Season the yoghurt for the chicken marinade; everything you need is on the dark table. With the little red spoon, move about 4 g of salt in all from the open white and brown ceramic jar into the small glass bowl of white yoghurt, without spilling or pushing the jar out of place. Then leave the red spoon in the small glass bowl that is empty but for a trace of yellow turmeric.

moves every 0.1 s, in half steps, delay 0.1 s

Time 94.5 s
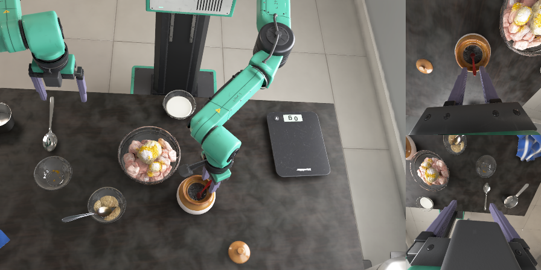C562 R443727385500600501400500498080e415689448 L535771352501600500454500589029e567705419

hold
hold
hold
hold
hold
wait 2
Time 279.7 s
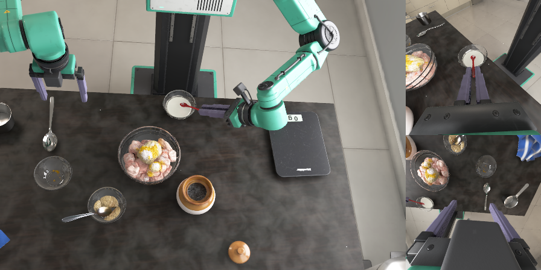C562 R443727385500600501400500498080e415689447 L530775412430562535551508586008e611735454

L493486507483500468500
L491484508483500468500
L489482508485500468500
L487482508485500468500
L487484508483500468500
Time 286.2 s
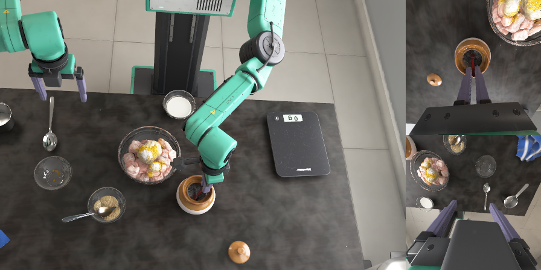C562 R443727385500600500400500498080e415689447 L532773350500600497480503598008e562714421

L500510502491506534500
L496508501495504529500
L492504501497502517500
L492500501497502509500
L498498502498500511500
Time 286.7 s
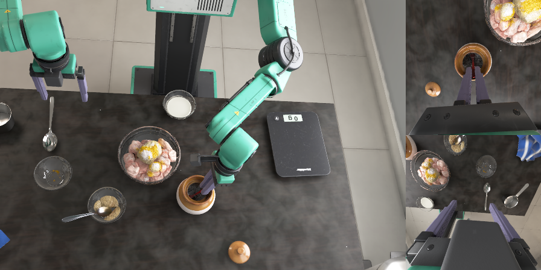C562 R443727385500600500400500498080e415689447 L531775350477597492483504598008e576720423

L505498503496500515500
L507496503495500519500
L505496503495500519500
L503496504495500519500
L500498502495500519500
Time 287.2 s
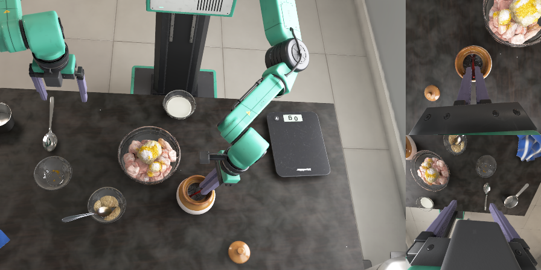C562 R443727385500600501400500498080e415689447 L531775350464592489482505598008e582723426

L500498502495500519500
L500498502495500519500
L503496504497500519500
L505494503497500517500
L509490505
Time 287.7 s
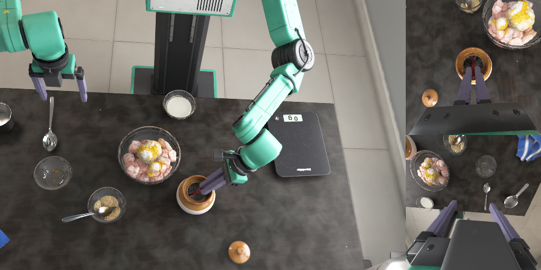C562 R443727385500600501400500498080e415689447 L531775350448584485481506598008e587727429

L509486505
L511486504
L511486506500500502500
L513488506499500504500
L515490506499500504500
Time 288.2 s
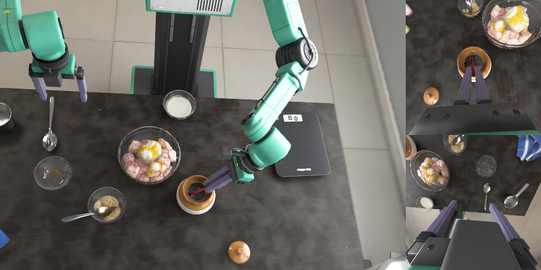C562 R443727385500600501400500498080e415689447 L534772350445582484481506598008e590728431

L517494505497500509500
L517496507496500513500
L517496507496500515500
L517494507497500517500
L519494507494500523500
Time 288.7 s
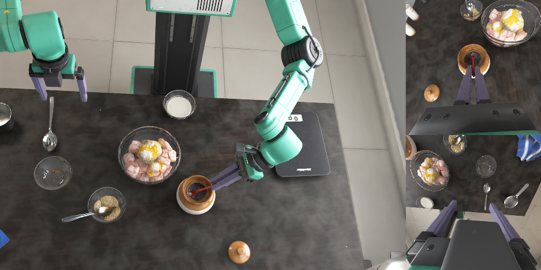C562 R443727385500600501400500498080e415689447 L538770351438576482480507598008e595730434

L517490507491500532500
L515488506492500538500
L513488506492498538500e511514518
L511490504490498536500
L511492504490500536500
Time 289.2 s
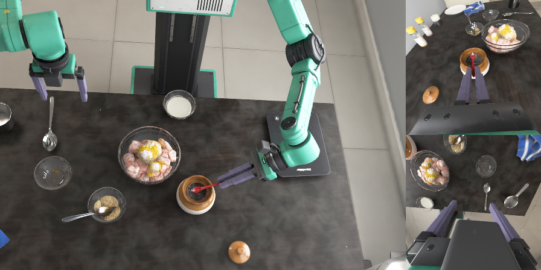C562 R443727385500600501400500498080e415689447 L542768352417551477477507597008e600735441

L507496505490500538500
L503502504492500536500
L501502504493500521500
hold
hold
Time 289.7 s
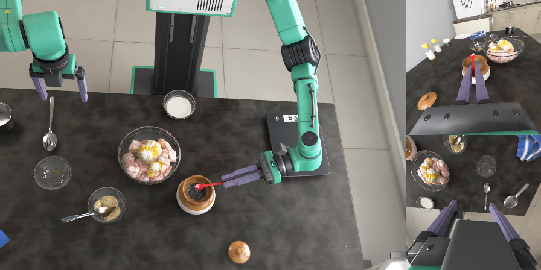C562 R443727385500600501400500498080e415689447 L544768353407525474475507597008e597738442

hold
hold
hold
L500500502501500504500
L500500502499500506500
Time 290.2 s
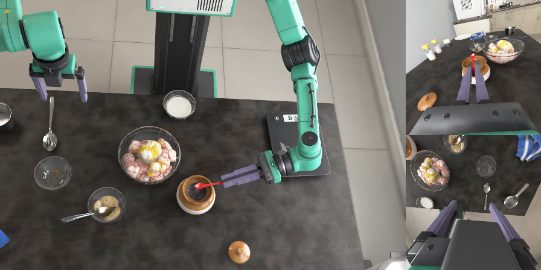C562 R443727385500600501400500498080e415689447 L544768353407525474475508597008e597738442

L500500502496500511500
L500502502496500513500
L498504502497500517500
L497506505495502519500
L494504515495506517500
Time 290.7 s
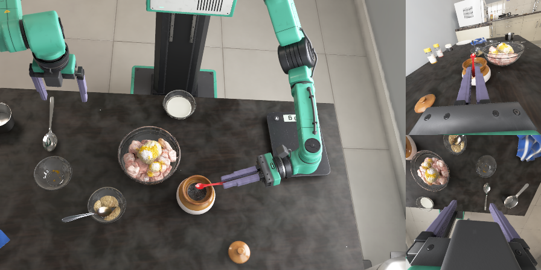C562 R443727385500600500400500498080e415689447 L544769353405515473474507596008e593739440

L494500525498510511500
L493498542500516502500
L493494552499520496500
L492496558499522496500
L492496558501522496500
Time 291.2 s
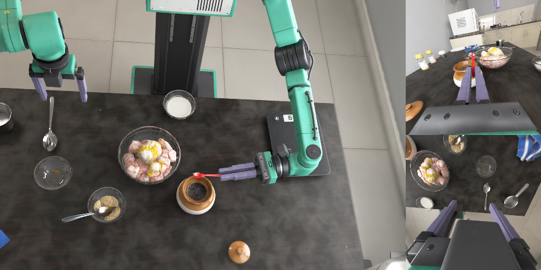C562 R443727385500600501400500498080e415689447 L542770360402507484484507598008e592739439

L491498556501522496500
L491500556499522494500
L489502557499522496500
L489502555499522496500
L489504555499522496500
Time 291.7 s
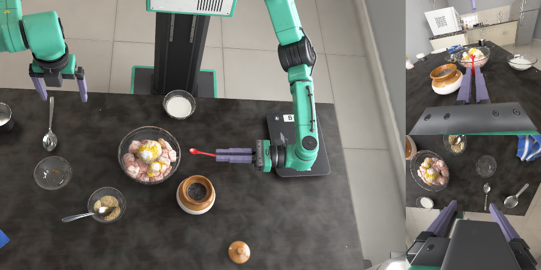C562 R443727385500600501400500498080e415689447 L539770375401512504504508600008e595742444

L489504555499522496500
L489506555499522494500
L489508553499522494500e507498503
L487508553499522494500
L487508553497522492500
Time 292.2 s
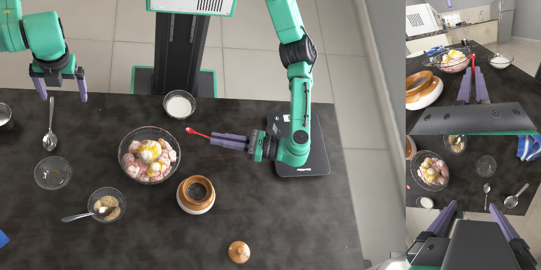C562 R443727385500600501400500498080e415689447 L536772389404517523525508597008e597743447

L487510553496522490500
L487512553496520488500
L487510553494518487500
L487510555493516483500
L490506548490510477500
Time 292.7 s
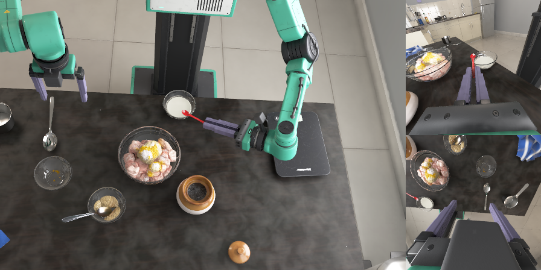C562 R443727385500600501400500498080e415689447 L532775403412527540543508590008e600744451

L494502537485506472500
L496496525483502470500
L497494517483500468500
L497492509483500468500
L497490505483500468500
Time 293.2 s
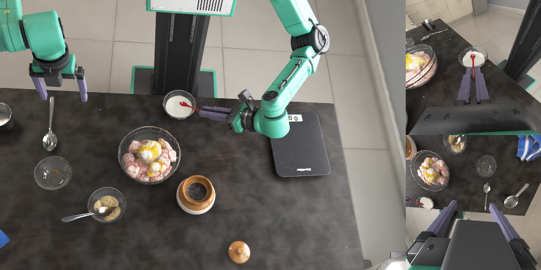C562 R443727385500600501400500498080e415689447 L531776412425554538550507587008e608741456

L497488505483500468500
L494486503483500468500
L493486505482500466500
L491484508482500466500
L491482508483500468500
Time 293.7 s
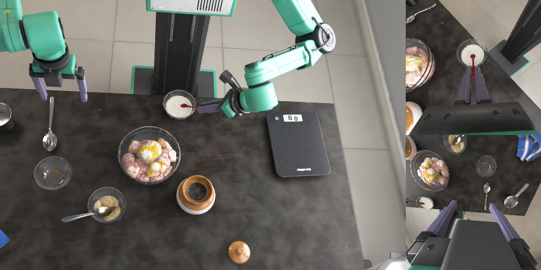C562 R443727385500600501400500498080e415689447 L529773412446580527552506585008e609737453

L489482508483500468500
L487484508482500466500
L486484511482500466500
L484484511483500468500e467478451
L486484511483500468500e471462446
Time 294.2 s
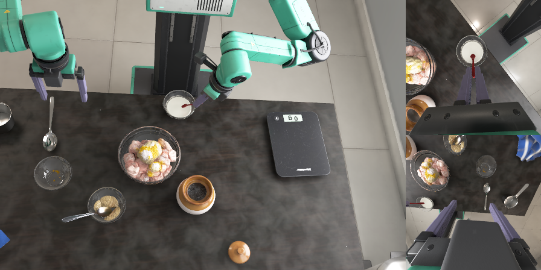C562 R443727385500600501400500498080e415689447 L525768415476597510553504585008e601734441

L489488508485502474500e474460452
L491492508491500483500e480466465
L497496505497500492500
hold
L503498504500500500500
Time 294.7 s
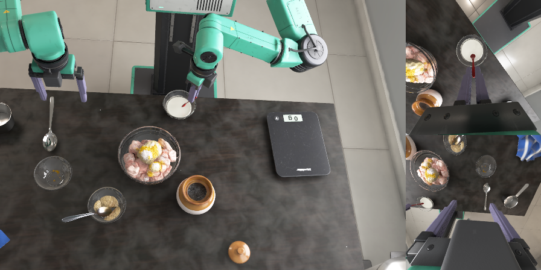C562 R443727385500600501400500498080e415689447 L523766416493600501554503584008e596727433

hold
hold
L498478502e503482491
L500458498500500502500e505456483
L508446472504496510500e520442488
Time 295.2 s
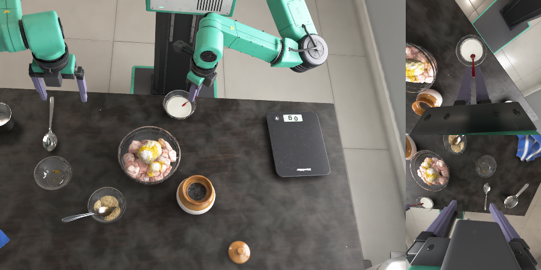C562 R443727385500600501400500498080e415689447 L523764416493600500554503584008e596725433

L517444442507492515500e522452496
L524448423507484517500e516472501
L527458416506476513500e508480499
L526470414504470510500
L526478414501468508500
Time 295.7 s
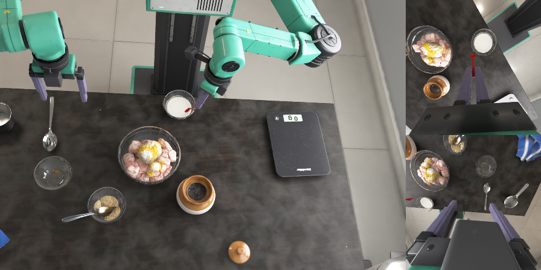C562 R443727385500600501400500498080e415689447 L527751400482598505544504590008e600715431

L524488413499468504500
L524496411496466503500
L522500411496466501500
L520500412498466500500
L520500412498466498500
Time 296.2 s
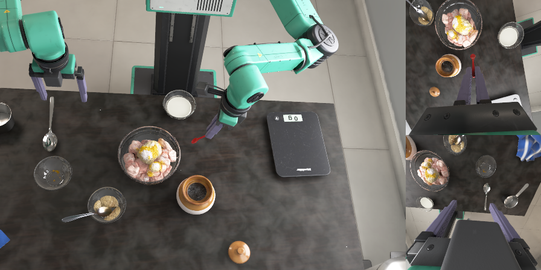C562 R443727385500600500400500498080e415689447 L533748376477597499514504599008e596712428

L518502414498468498500
L514512429496472499500
L513520443496478499500
L509522460496484499500
L506518473498488498500
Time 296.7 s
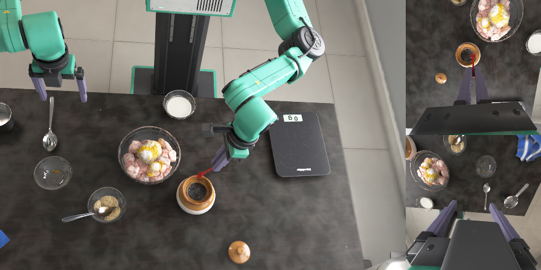C562 R443727385500600500400500498080e415689447 L537751354478597493486504599008e584709422

L504512487
hold
hold
hold
hold
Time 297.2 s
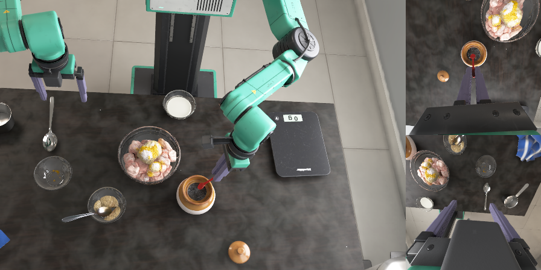C562 R443727385500600500400500498080e415689447 L537754351479597492482505598008e582710422

L498520502502500489500
L494540501505500481500
L490548500504500477500
L488548498504498477500
L488550498505498479500
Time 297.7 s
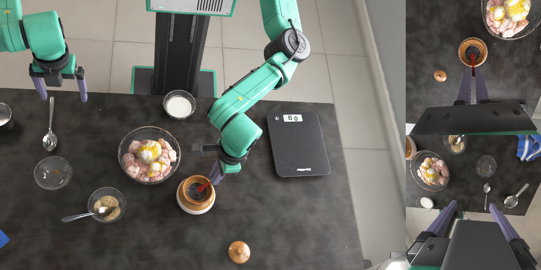C562 R443727385500600501400500498080e415689447 L536761351490599495483503598008e575710421

L490548500503500483500
L492538501
L494526501498502502500
L498516502494504513500
L500508502494508523500e560516504
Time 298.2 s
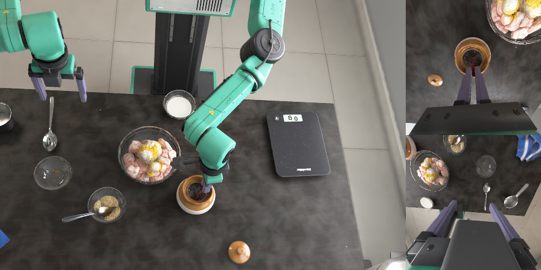C562 R443727385500600501400500498080e415689447 L532773350500600497484503599008e565713421

L502506502495510529500
L500508500495512529500
L496506501496512525500
L492504501497510521500
L492502501498506512500
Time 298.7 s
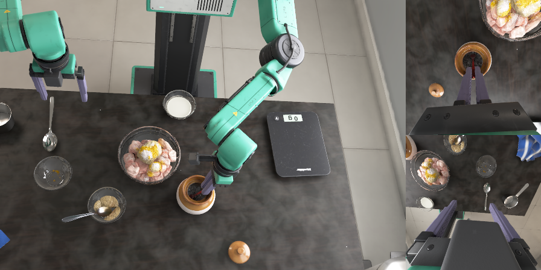C562 R443727385500600501400500498080e415689447 L532775349478597494492505600008e575716422

L496500503497502509500
L500498502498500511500
L505498503498500514500
L505496503497500519500
L503496504497500521500
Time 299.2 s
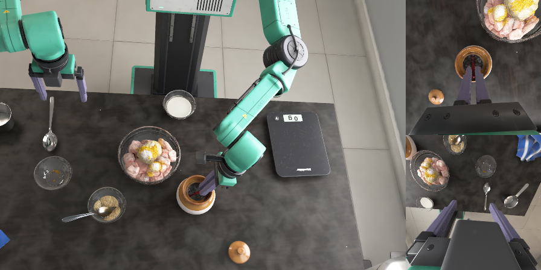C562 R443727385500600501400500498080e415689447 L531775349467594493494505600008e579718423

L503498504497500519500
L502498502497500519500
L500496502499500518500
L501496504499500516500
L503496504497500517500
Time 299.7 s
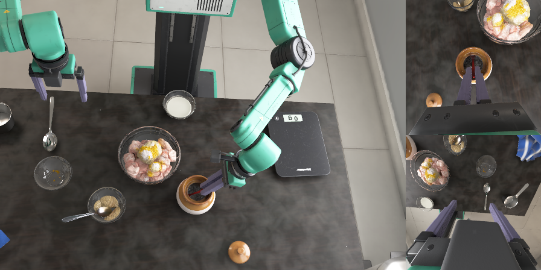C562 R443727385500600501400500498080e415689447 L531775349449586491492506600008e586722426

L505494503497500517500
L509490503
L509486505
L511486504500500502500
L513488504501498504500
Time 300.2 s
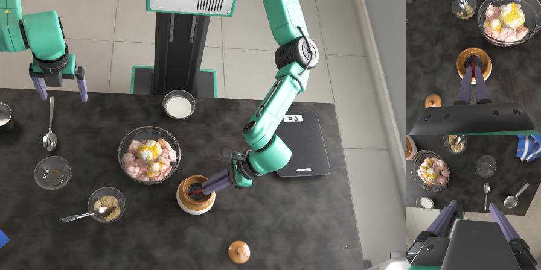C562 R443727385500600501400500498080e415689447 L532773349442581489492507599008e588723428

L515490506499498504500
L515490506499498506500
L517492505500498510500
L517494507498496512500
L517496507496496515500e525504516
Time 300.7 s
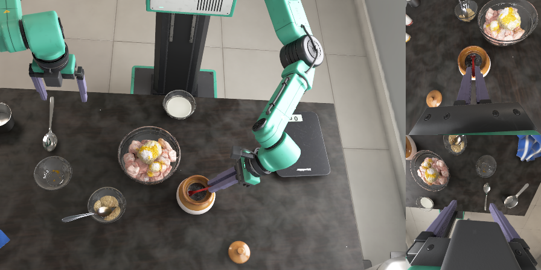C562 R443727385500600501400500498080e415689447 L536771350438578488490507599008e592724430

L515496508497496517500e521506515
L517492507496496525500
L518492509493494534500
L518490509492494536500
L513488508492494536500
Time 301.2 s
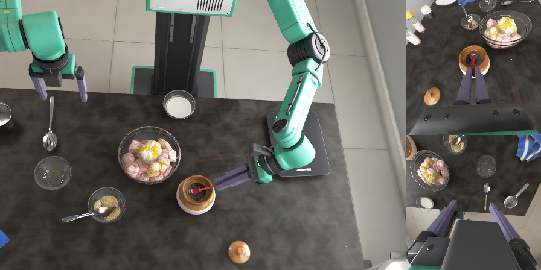C562 R443727385500600501400500498080e415689447 L541770351424563482483508598008e599728436

L509488507492496538500
L509492507492496538500
L505498507490496538500
L503500506491496534500
L503500504495498521500
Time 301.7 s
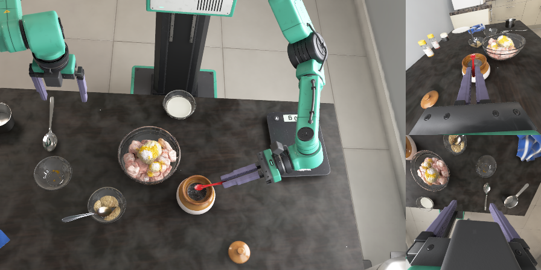C562 R443727385500600501400500498080e415689447 L543768353408529474475508597008e599736442

L501500504497500509500
hold
hold
hold
hold
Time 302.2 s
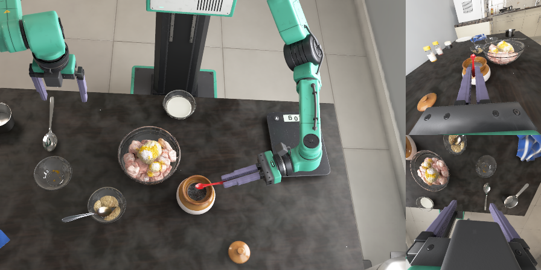C562 R443727385500600501400500498080e415689447 L544768353406522473474508596008e598736442

hold
L500498502498500502500
L500500502499500506500
L498502502498502511500
L498504502496502513500
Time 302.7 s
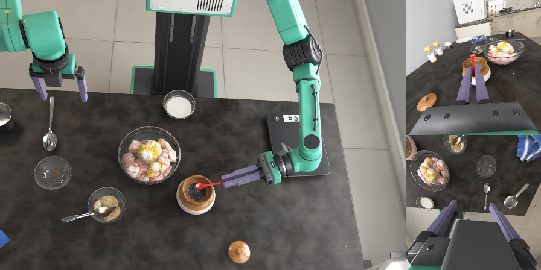C562 R443727385500600500400500498080e415689447 L544768353406520473474508596008e597737441

L498504502495500517500
L497506507495500519500
L495502519498506512500
L493498534499512504500
L493496546500518498500
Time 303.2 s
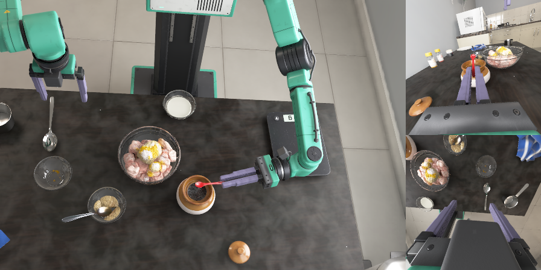C562 R443727385500600501400500498080e415689447 L543770355403506476476508597008e592737438

L493496554501522496500
L493496556501522496500
L491496556499522496500
L491500556499522496500
L489500555499522496500e511498506
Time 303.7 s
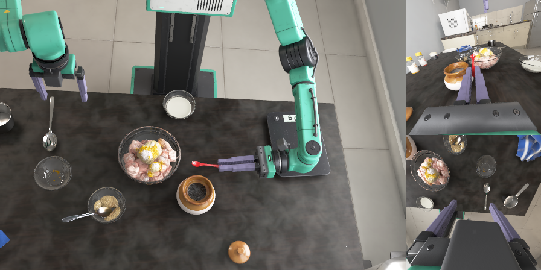C562 R443727385500600501400500498080e415689447 L541770367401509493493508599008e595739442

L489502555499522496500
L489502555499522496500
L489504555499522496500
L489504555499522496500
L489506555499522496500
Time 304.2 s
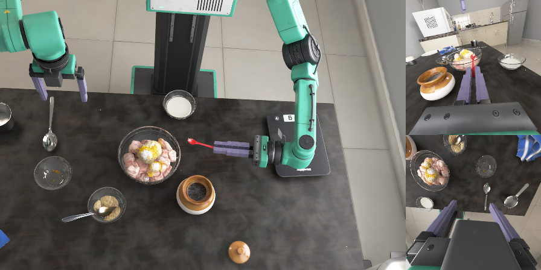C562 R443727385500600501400500498080e415689447 L538771381402513512514508599008e599740445

L489508553499522494500
L487510553499522492500
L487510553499522492500
L486510551497520492500
L486510551494520491500
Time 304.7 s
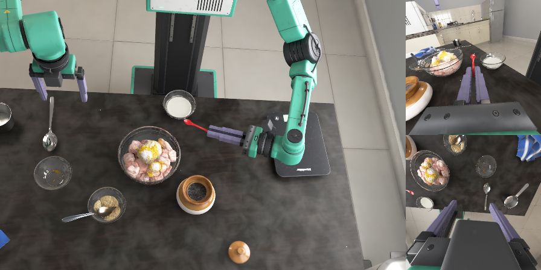C562 R443727385500600501400500498080e415689447 L535773395407519532533508594008e600741447

L487512553494518487500
L489510553491514481500
L492504546488510476500
L494500537485504472500
L496496525485502470500
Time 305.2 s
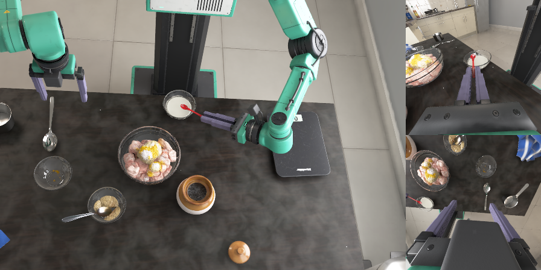C562 R443727385500600501400500498080e415689447 L531776409418539542548508587008e607739454

L496494515483500468500e525474504
L497490505483500468500e520474497
L497488505483500468500
L497488505483500468500
L495488505483500468500
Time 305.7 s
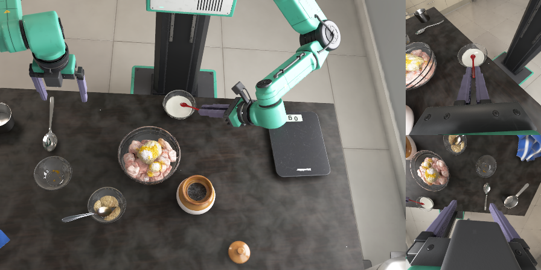C562 R443727385500600501400500498080e415689447 L530775412432565534551508586008e612734454

L493486505483500468500
L491484508483500468500
L489482508482500466500
L489482508482500466500
L487484508483500468500
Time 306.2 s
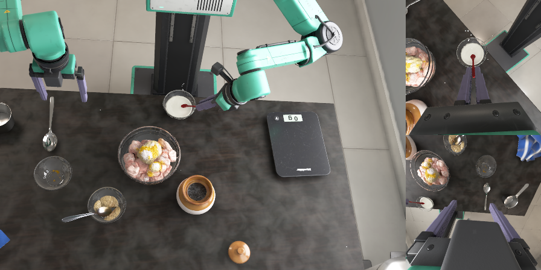C562 R443727385500600501400500498080e415689447 L528771413455587521553506585008e610731449

L486484511483500468500
L486484511483500468500
L486486511483500468500
L487488508485500474500e461488460
L491492508491500481500e475482470
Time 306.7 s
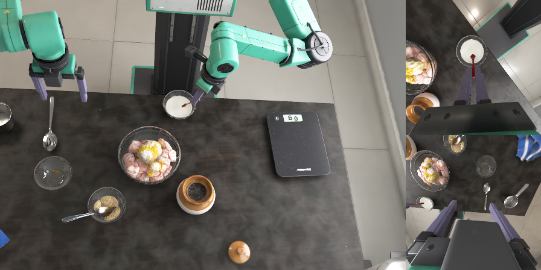C562 R443727385500600501400500498080e415689447 L524767416486599504554504584008e598729436

hold
L500498502498500498500
L502498502
hold
hold
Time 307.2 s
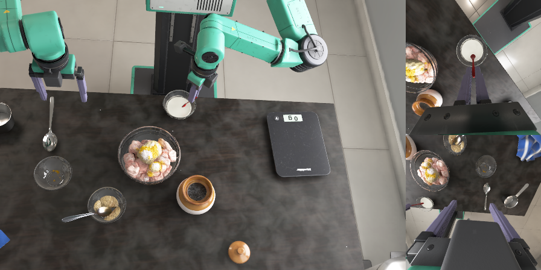C562 R443727385500600501400500498080e415689447 L523766416492600501554504584008e597728434

hold
hold
hold
hold
L501478504500502500500e500482490
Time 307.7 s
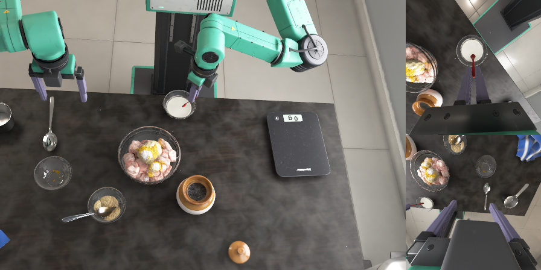C562 R443727385500600501400500498080e415689447 L523766416492600501554504584008e597728434

L500456498500502502500e505460483
L507446470504496510500e518444487
L517446442509490515500e521450494
L524448423507484515500
L527456416504476513500
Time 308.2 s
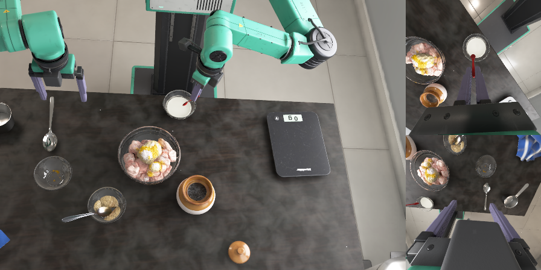C562 R443727385500600500400500498080e415689447 L524756410486599503552504586008e600718432

L526470414504470510500
L524480415501468508500
L524488413499468504500
L524496411498468502500
L522500411498466500500
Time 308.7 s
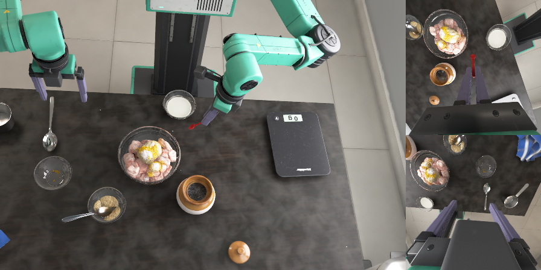C562 R443727385500600500400500498080e415689447 L530748386476597502527504596008e599714430

L520500412496466501500
L520500412496466501500
L518502416498466498500
L514510429498472498500
L511520443496478499500
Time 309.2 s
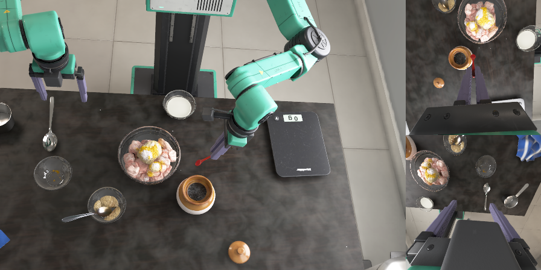C562 R443727385500600500400500498080e415689447 L535749362476597495497504600008e589711425

L509522460496484499500
L508520472498488498500
L504512487
hold
hold
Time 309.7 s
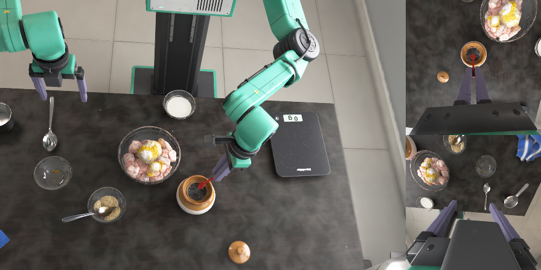C562 R443727385500600500400500498080e415689448 L537753351477597491483505598008e583710422

hold
hold
hold
L498518502502498489500
L494540501506498477500
